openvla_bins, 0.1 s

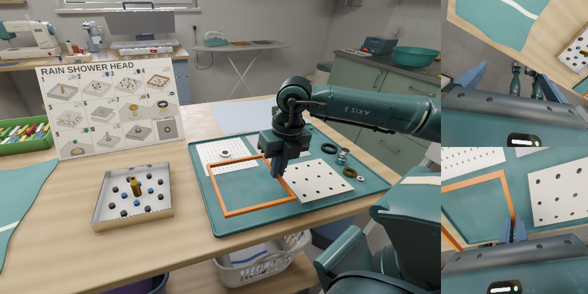R 147 64 535, 0 81 59, 96 -16 23, 7. L -457 67 229, 0 81 59, 82 -33 46, 110. Base. Head -35 36. Camera 442, 0 -81 -59

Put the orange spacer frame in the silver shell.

115 118 121 128 129 127 1 128 128 128 128 128 128 255 128 128 128 128 128
